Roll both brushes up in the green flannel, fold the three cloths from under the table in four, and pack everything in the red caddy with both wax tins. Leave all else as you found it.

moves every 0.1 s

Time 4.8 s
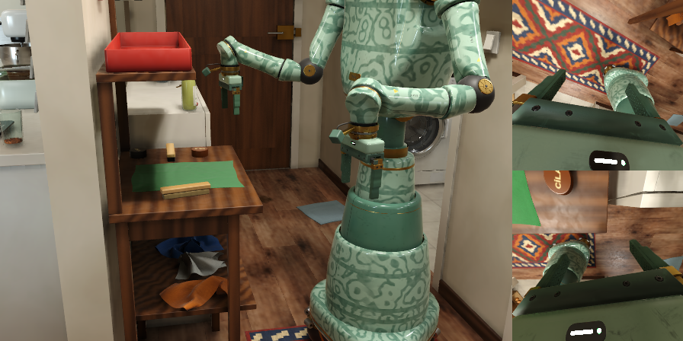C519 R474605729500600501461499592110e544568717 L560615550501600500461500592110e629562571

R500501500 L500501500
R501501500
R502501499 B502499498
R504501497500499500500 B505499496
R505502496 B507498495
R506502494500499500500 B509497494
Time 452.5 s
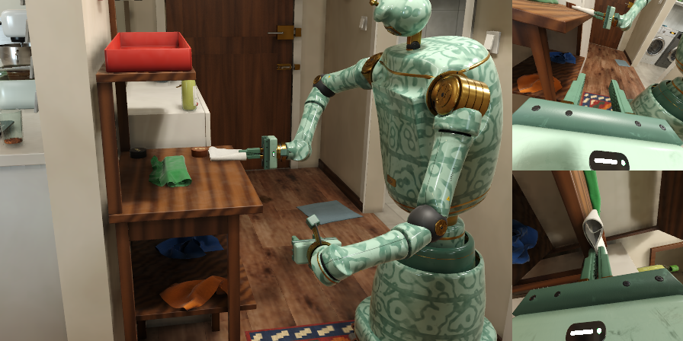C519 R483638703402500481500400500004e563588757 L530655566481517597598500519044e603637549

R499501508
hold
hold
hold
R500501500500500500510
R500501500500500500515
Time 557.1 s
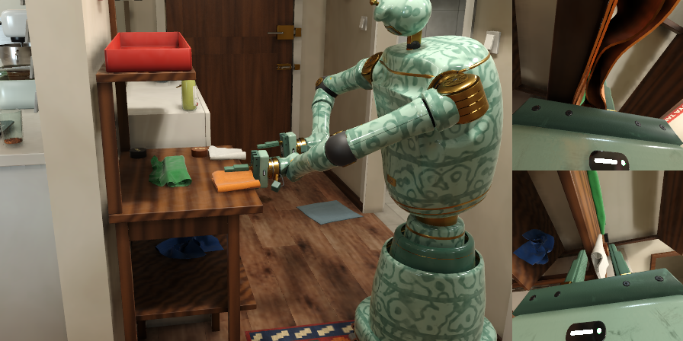C519 R499634689402509480491400498040e565590758 L474633636402500481502401486003e555601588

hold
hold
hold
L501500500502500501510
L501500500504500501500
L500500499506500502500e498498499
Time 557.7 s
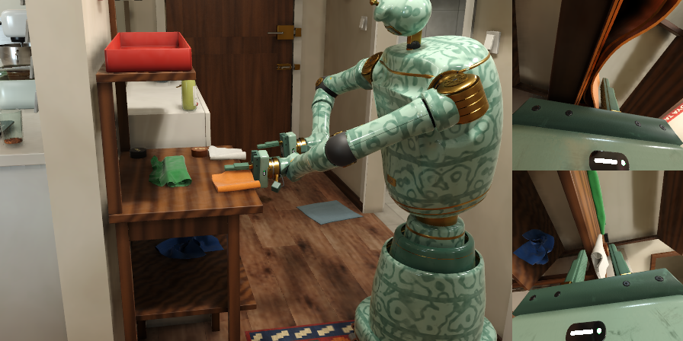C519 R499634689402509480491400498040e565590758 L475633637402500481503402483013e556601588

L500500499506500502500
L500500499507500502500
L501500499508500501500
L501500499508500501500
L500501499508500502503
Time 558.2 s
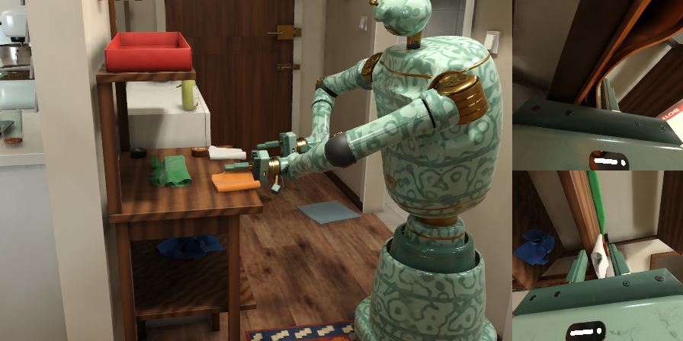C519 R499634689402509480491400498040e565590758 L475632636402500481506405470013e555601587

L500501499509500502500
L501500499510500502500
L501500499510500502500
L501500500510500502500
L500500500510500502500
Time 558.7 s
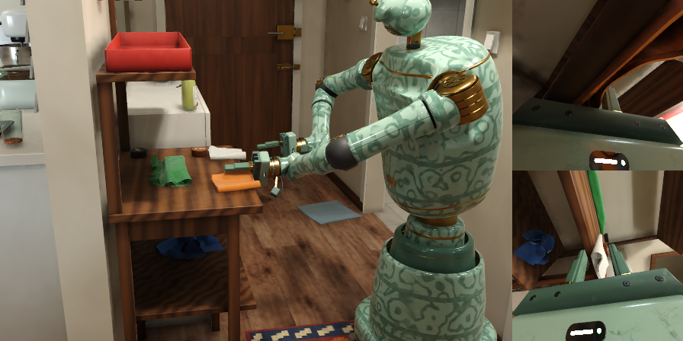C519 R499634689402509480491400498040e565590758 L475632636402500481509412453016e556603586

L500501499511500502503
L501501499511500503500
L501501499511500503500
L500501499511500502500
L500500499511500502503
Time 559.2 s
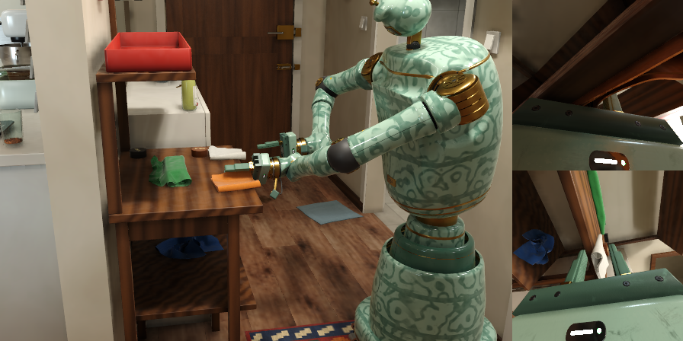C519 R499634689402509480491400498040e565590758 L475632635402500481512423437022e557605585

L501500499512500503500
L501501498512500503500
L501501498511500502500
L501500499511500502503
L501500499512500503500
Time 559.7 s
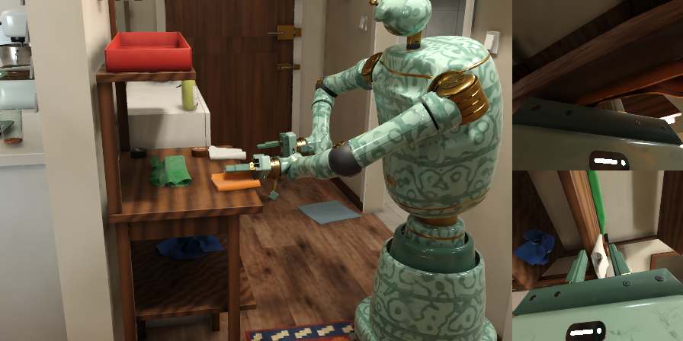C519 R499634689402509480491400498040e565590758 L475632635402500481515439422025e558607584

L501501499512500503500
L501501498512500502500e500500498
L501501499511500502500
L500500499511500502500
L500501499511500502503
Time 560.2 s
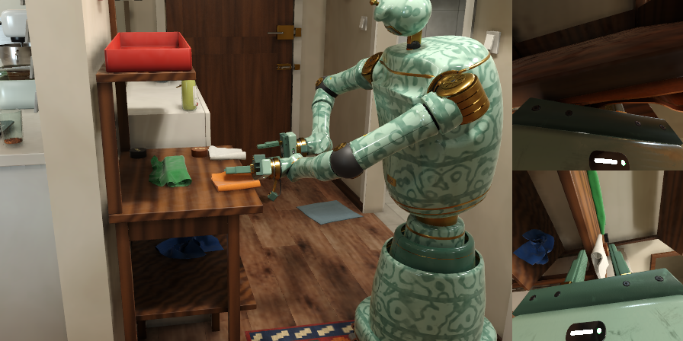C519 R499634689402509480491400498040e565590758 L475632634402500481517456412025e559608583

L501501499511500502500
L501501500511500503500
L501500501511500503500
L500500501510500502500
L500500502510500502500
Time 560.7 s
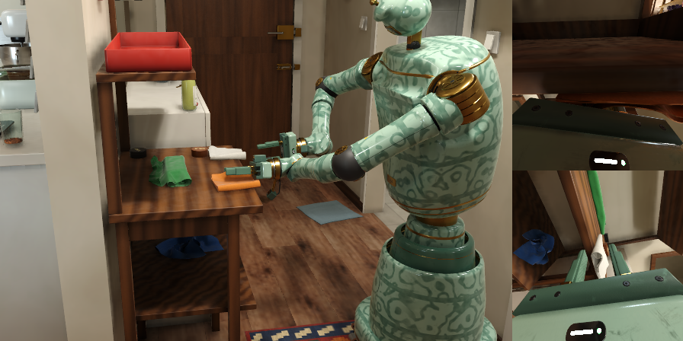C519 R499634689402509480491400498040e565590758 L475632634402500481519476405028e560609583

L500501502509500502500
L501500503509500502500
L500500504509500502503
L500500505508500501500
L500500505507500501500
